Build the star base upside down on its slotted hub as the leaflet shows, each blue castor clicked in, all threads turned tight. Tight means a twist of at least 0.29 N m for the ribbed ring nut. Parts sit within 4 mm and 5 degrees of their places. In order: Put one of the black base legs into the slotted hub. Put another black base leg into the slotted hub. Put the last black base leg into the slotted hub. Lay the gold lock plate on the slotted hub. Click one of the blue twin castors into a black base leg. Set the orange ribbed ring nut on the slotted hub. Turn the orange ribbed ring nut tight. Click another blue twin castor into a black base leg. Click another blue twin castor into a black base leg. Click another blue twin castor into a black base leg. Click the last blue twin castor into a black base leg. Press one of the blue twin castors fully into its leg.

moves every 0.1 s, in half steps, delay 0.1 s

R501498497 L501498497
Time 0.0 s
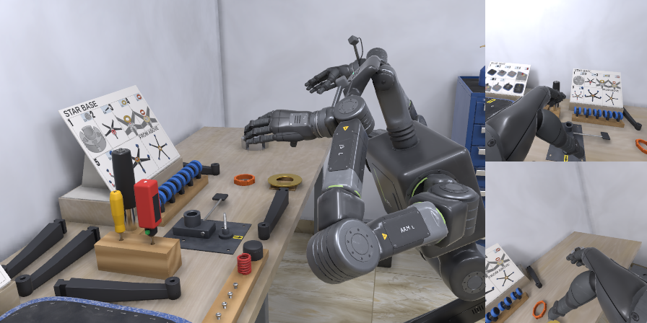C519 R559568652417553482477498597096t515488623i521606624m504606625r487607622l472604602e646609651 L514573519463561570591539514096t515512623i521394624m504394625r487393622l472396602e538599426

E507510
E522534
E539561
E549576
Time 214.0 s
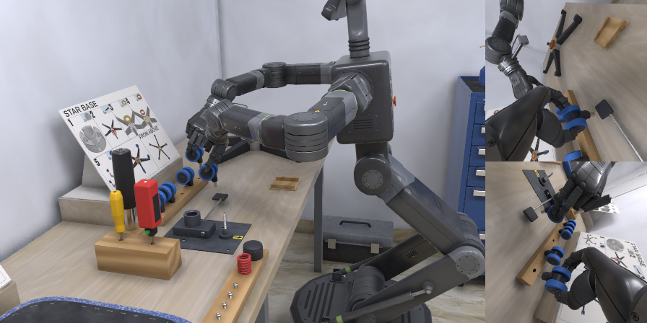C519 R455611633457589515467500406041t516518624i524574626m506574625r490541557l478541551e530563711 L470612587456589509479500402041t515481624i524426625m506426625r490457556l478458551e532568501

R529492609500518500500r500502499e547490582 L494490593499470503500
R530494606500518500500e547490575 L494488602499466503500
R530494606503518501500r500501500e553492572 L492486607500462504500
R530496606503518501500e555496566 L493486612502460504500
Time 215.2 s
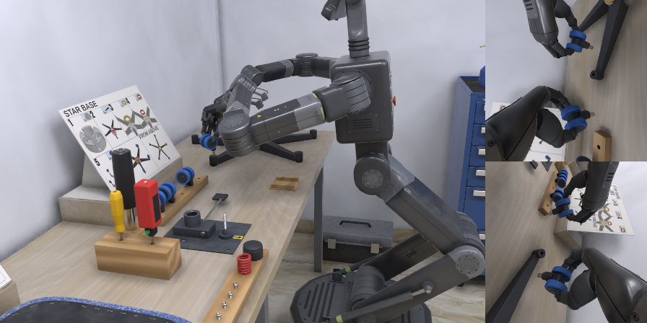C519 R474608701465588532433500426041t515518624i524574625m506574625r490543556l478541551e568560752 L466606651458587473555500416041t515481624i524426625m506426625r490457556l478458551e493583568

R528494598503516501500e563500526 L491492604497462504500
R523494589503514501500e556500521 L491498592499466503500
R522494577502514499500e546500515 L494510575498472501500e527474605
R518494561502512499500e537500510 L494526546498482501500e519478562
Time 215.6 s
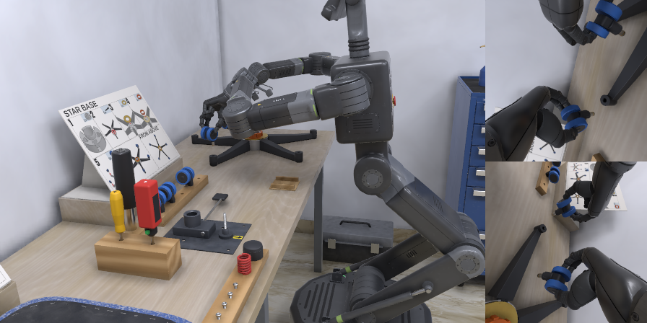C519 R481607722468588536425500434041t515518624i524574625m506574625r490543556l478541551e582560757 L465605673466586462575501434041t516481624i524426625m506426625r490457556l478458551e496579598

R514496549500510500500e529498508 L496540518e508488525
R509496536500506500500 L498542501e501498502
R507494526503504501500 L500528496e499498498
R506496512 L501514497
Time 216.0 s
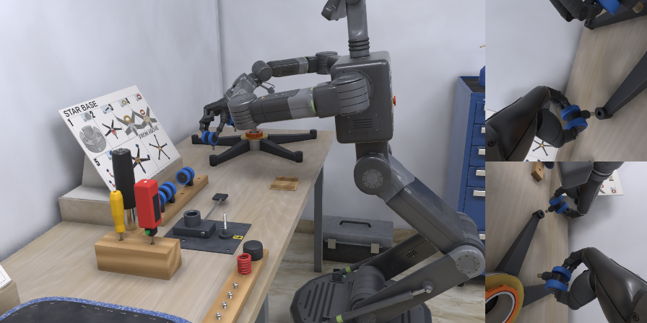C519 R484607734471588538420500439040t515518624i524574625m506574625r490543556l478541551e588560759 L464612680469585458580500441041t516481624i524426625m506426625r490457556l478458551e499576606

R505498504500502500500
hold
hold
hold
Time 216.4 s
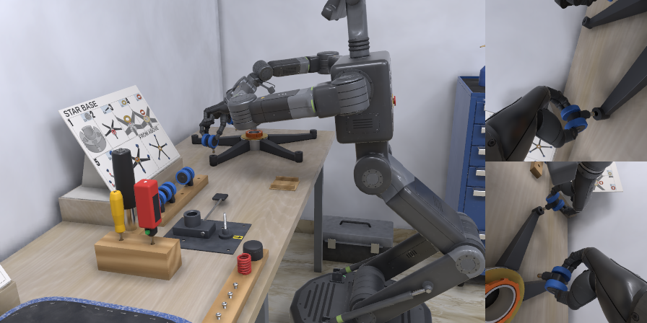C519 R485607736472588539420500441040t515518624i524574625m506574625r490543556l478541551e590560759 L464614680469585458580500440041t516481624i524426625m506426625r490457556l478458551e499576606

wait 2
R501496493 L502498495
hold
L500496496
L501496497
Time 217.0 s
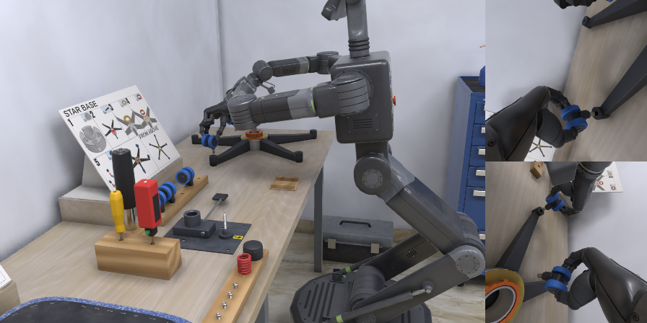C519 R485607736472588539420500441040t515518624i524574625m506574625r490543556l478541551e589560759 L464615679469586459580500440041t516481624i524426625m506426625r490457556l478458551e499576605

hold
hold
L501502497501500502500e499494503
L499506498e500490504
L499508498e500490504
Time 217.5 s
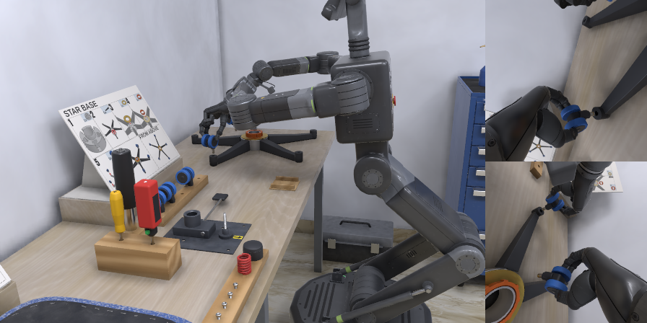C519 R485607736472588539420500441040t515518624i524574625m506574625r490543556l478541551e589560759 L464615679469585459580501440041t516481624i524426625m506426625r490457556l478458551e499576605

L499508498500500500500e500492504
L501510497e500498504
L501508497
L501508497
